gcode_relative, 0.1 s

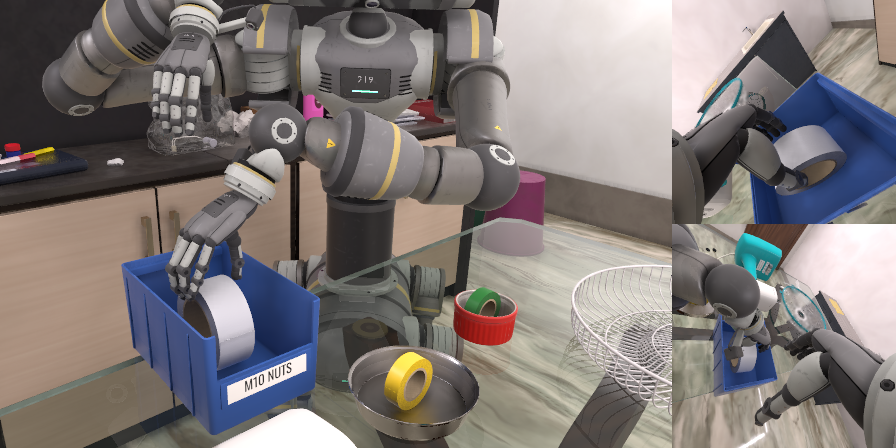R 555 -221 298, 0 0 -100, 100 0 0, 81, tips 13 -10 103, 18 89 104, 3 90 105, -11 90 102, -24 88 86. L 670 -181 121, 0 0 -100, -68 73 0, 63, tips 13 -2 104, 18 -77 105, 3 -78 105, -10 -76 102, -23 -78 90. Camera 1305 8 432, -94 -5 -34, -6 100 3

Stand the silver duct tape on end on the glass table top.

T2 G91 G1 X0.7 Y0.2 Z-2.6 A0.0 B0.0 C0.0 S56.2
T2 M100 (thumb) 0.0 -3.5 0.1
T2 M100 (index) 0.0 3.4 0.0
T2 M100 (middle) 0.0 3.2 0.0
T2 M100 (ring) 0.0 3.9 0.0
T2 M100 (little) 0.0 2.8 1.3
